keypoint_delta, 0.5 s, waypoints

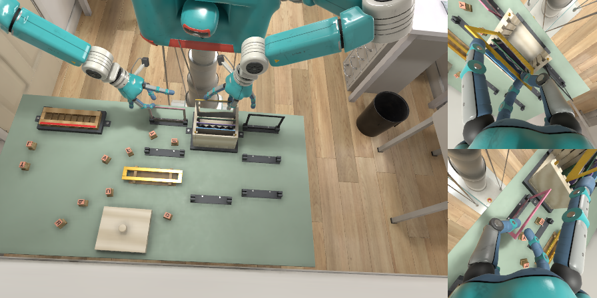R -172 828 512, 57 82 -2, -4 0 -100, 12, tips 0 -13 123, 92 0 112, 0 13 123, -92 0 112. L 83 748 472, -18 98 1, 5 0 100, 0, tips 0 5 122, 76 0 122, 0 -5 122, -75 0 122. Base. Camera 957, 8 92 38, 100 -8 0

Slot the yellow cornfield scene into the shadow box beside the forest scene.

R505506494501499505500500496t500500500i504500496m500500500r496500496 L509521500491497500491497500t500481486i500500500m500527477r500500500 B500500500
